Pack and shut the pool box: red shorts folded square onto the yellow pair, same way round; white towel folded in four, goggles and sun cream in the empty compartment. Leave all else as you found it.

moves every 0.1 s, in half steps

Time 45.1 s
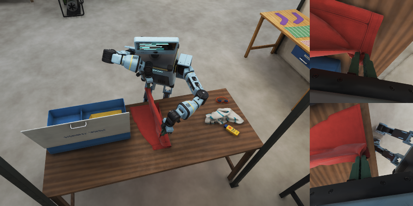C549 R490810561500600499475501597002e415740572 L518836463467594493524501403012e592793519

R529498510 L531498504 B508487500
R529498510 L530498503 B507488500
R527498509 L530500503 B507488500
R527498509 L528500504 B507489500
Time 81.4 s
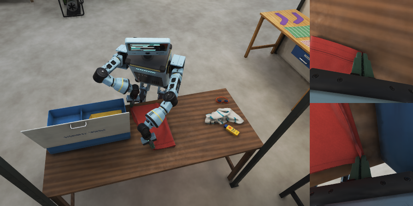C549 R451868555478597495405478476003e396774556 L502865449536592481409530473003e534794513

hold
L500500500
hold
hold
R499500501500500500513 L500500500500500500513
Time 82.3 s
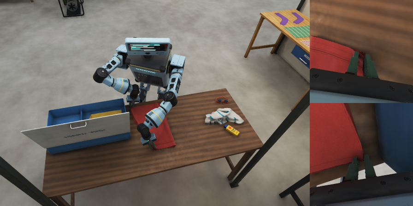C549 R450868555478597494405477476016e396775556 L502866449536591481409530473016e533794514

R493504499497500506500 L494504497
R490506499499500510500 L489506498
R489506498498500511500 L486506498
R487504496498500511500 L484506496
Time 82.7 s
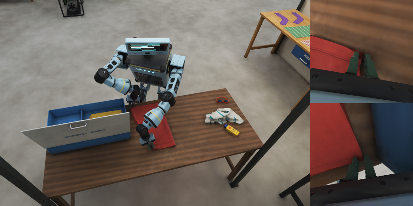C549 R448869554471595493407470477016e399775554 L500867448536591481409530473016e529796515

R487504496498500511500e520494494 L486506495499500501500
R487504496498500511500 L484506496499500504500
R487502496498500511500 L487504496499500504500
R489502498498500509500 L489504498
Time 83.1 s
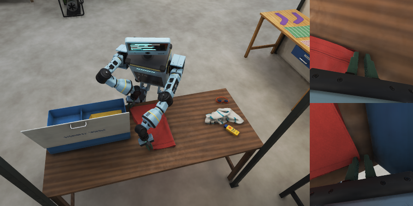C549 R446870553464593491410462477016e402774553 L497868447534592481408528473016e525798517

R493500499497500506500 L491500498499500501500
hold
hold
hold
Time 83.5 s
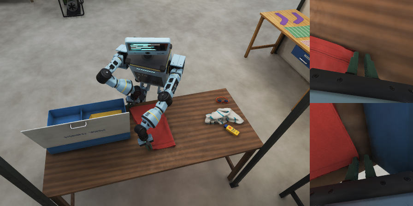C549 R445870553462592490411461478016e403774553 L496868447533592480408527473016e524798517

R503468497500504497500 L499468501499494507500
R507436495498508493500 L499438504498486511500
R510426495497510492500 L502428504496484513500
R508436497498512493503 L499442510498484514503
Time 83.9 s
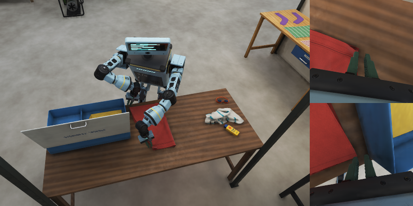C549 R446857553466594491408465484016e400767556 L496856448528594481409520464016e531790514

R508448494498514493500 L500452508499480513500
R511456494497518492503 L502460510499478510503
R512462492497522492500e495478512 L502464513499478510500
R514464494495522493504e499476510 L504466517500478508503
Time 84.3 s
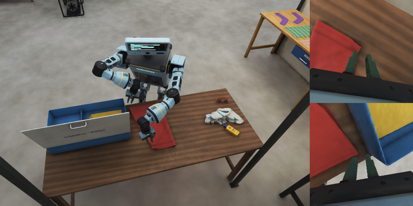C549 R449848551470595493405470498026e397761559 L496848451523596484414512450025e538784512

R515466492495522493500 L506470517500478508500
R515468492497522492504 L505470518499480510503
R515472489498522493500 L506472520500480508500
R517474491497522492504 L508474521500478508503
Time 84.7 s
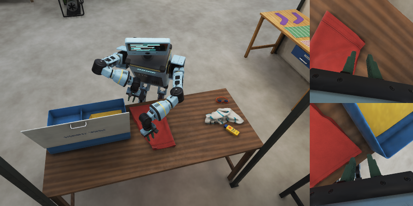C549 R452841550474597496404475514034e396758560 L497841455519597487423507437031e545780512

R517476491497522492500 L508476521499478510500
R518476489495524493503 L509476522499480510503
R518476489495524493500 L510478525500480508500
R518478489497522492504 L510480525500478508500
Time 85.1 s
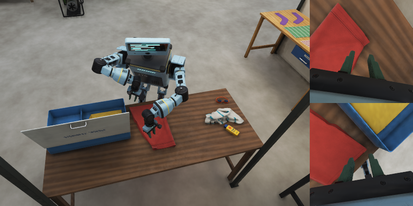C549 R456836547480598496407482532041e396756561 L500836460514598489434501425034e553777512

R516482488497522492500 L510480525500478508500
R516482488497522492504e504488504 L510482525500478508505
R516484488495522493500 L510482525500480508500
R514484488495522493500 L511484526499480510503
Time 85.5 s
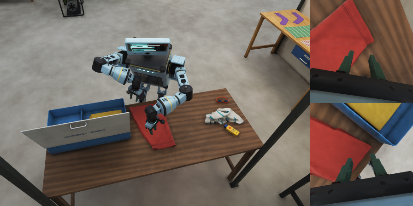C549 R460832545485599497413488547045e396754562 L502832466509599491446497416042e560775512

R514486488498522493500 L508484527499478510500
R512486490500522494504 L508486527500478508503
R512488490498522496500 L508486524500480508500e529486507
R512488487498524496500 L510488525500478508503
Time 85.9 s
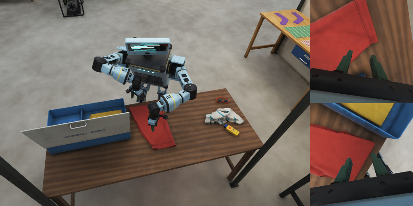C549 R462829542488599498421492561049e397753562 L504829471503600491461493408048e568772514

R512488487500524494500 L510488525500478506500
R511488488500524494505 L508490527503478503503
R511488488498524496500 L508488527504478501500
R512488487500524497500 L510488528504478501500
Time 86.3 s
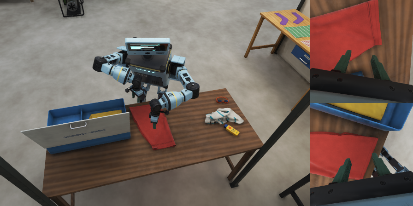C549 R465826540491600499434495575054e398752562 L506827477502600494478494403051e573771515

R512488487500522497500 L510490528501476501500
R512488487498522496504 L510490528501476501505
R512490487500524494500 L510490528503478503500
R511492485500524494500 L508490529504478501503
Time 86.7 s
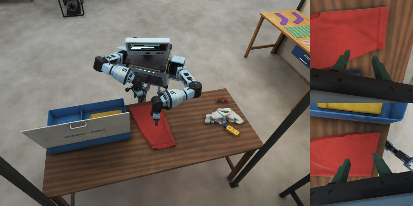C549 R468824537495600500448497585058e399751562 L508824483502600496495496400059e577770517

R511492485498524496500e507492501 L508492529504478501500
R511492485498522496504e510490501 L508492529503478503500
R511494485498522496500 L510494531503478503500
R511496485498524496500 L510494531501476501505
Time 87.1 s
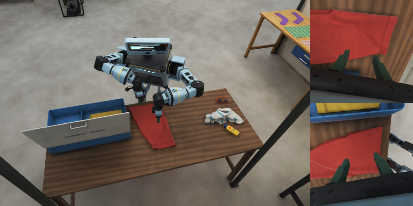C549 R470823534498600500463499593062e401750562 L510823490501600498512498401064e581769518

R511498485501524496500 L508496532503476500500
R508498486501522496500 L508496529504478501500
R505500491500514497500 L505498518
R503500497499504499503
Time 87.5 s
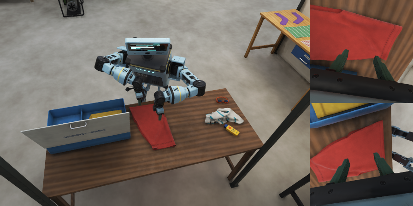C549 R472822531500600500476500597062e402750561 L511822495500600500524500403064e584769520

R500500500 L500500500500500500500
hold
hold
hold
R501506490500492500500 L507506507500508500500e509494505
